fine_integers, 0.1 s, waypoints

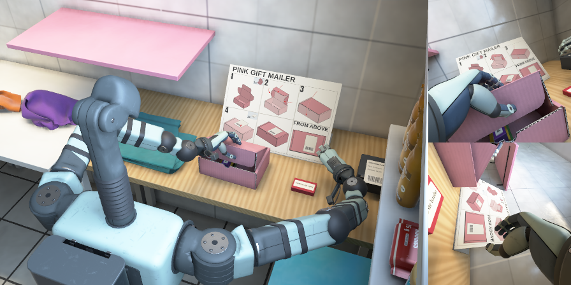R 687 -374 915, 80 13 -58, 29 76 58, 31, tips 13 18 104, 18 61 105, 4 61 105, -10 62 102. L 616 -75 928, 35 -60 -72, -90 1 -44, 42, tips 14 -9 104, 17 -61 105, 4 -66 105, -10 -70 102. Base. Camera -437 -436 1920, 70 29 -65, 36 -93 -3
68677,-37369,91496,6890,21357,5275,3062,1271,1783,10428,1802,6107,10502,354,6104,10517,-1042,6160,10235,61623,-7489,92827,18043,-21388,11119,4205,1386,-908,10428,1747,-6136,10463,399,-6609,10498,-1023,-6965,10195,0,0,0

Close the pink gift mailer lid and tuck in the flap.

69717,-39553,91329,7805,21275,5798,3079,1284,1761,10430,1799,6113,10499,382,6112,10513,-1039,6201,10231,61166,-7506,91816,17931,-21735,11767,2748,1380,-1562,10370,1745,-6043,10454,387,-6089,10404,-1082,-6661,10241,-52,-70,-1
